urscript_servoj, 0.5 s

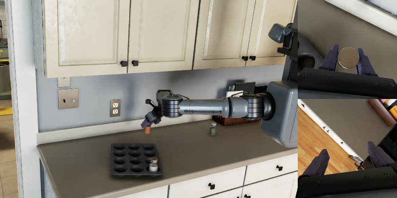R joints 67 119 -18 140 -72 49 -105, 274 -359 434, 42 33 -85, 86 -45 25, 94. L joints 75 68 -84 88 -50 -31 -55, 619 521 128, 57 28 -78, 44 -90 0, 44. Torso joints 585. Base. Camera -1091 1113 887, 90 -31 -31, -31 -95 6
servoj([1.1699, 2.0851, -0.3106, 2.4431, -1.2629, 0.8519, -1.8371]) # right
rq_move(0) # right
servoj([1.3031, 1.1889, -1.4606, 1.5341, -0.8792, -0.5428, -0.9653]) # left
rq_move(137) # left
set_torso([0.585])
set_base([0.000, 0.000, 0.0000])

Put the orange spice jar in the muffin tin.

servoj([1.1688, 2.0847, -0.3096, 2.4434, -1.2629, 0.8512, -1.8364]) # right
servoj([1.2502, 1.3624, -1.4424, 1.4990, -0.8153, -0.4676, -1.0103]) # left
rq_move(163) # left
